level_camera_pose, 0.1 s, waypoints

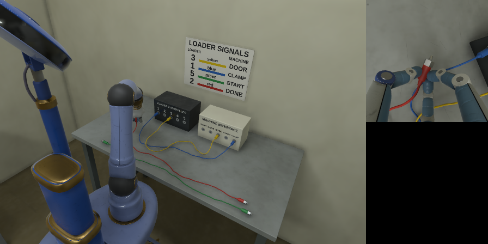R -238 780 1184, -10 89 45, 99 6 10, 7, tips 0 -18 146, 5 6 143, -7 6 143. Base. Camera 874, 2 55 83, 100 -3 0
R440695546490589545599506510007t500500500i500500500m500500500 B500500500

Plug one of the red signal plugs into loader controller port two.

R451695550503589545599504487005t500525485i496481491m505482492
